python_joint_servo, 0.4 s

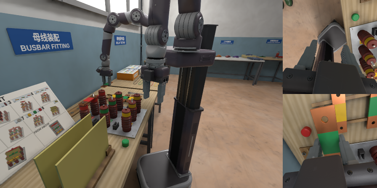R joints 23 59 25 83 1 12 98, 429 -341 992, 2 0 -100, -85 52 -1, 40. L joints 33 16 37 122 -3 3 4, 270 325 1137, 1 1 -100, 56 -83 0, 56. Torso joints 986. Base. Camera 450 766 1351, -26 -88 -39, -96 28 1
right.servo_j([0.393, 1.037, 0.430, 1.442, 0.015, 0.216, 1.712])
right.gripper.move(0.040)
left.servo_j([0.578, 0.280, 0.654, 2.134, -0.057, 0.060, 0.068])
left.gripper.move(0.056)
torso.move(0.986)
base.move(0.000, 0.000, 0.000)

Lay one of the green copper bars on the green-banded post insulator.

right.servo_j([0.106, 0.817, 0.464, 1.638, 0.016, 0.214, 1.997])
right.gripper.move(0.034)
left.servo_j([0.578, 0.281, 0.653, 2.135, -0.054, 0.059, 0.065])
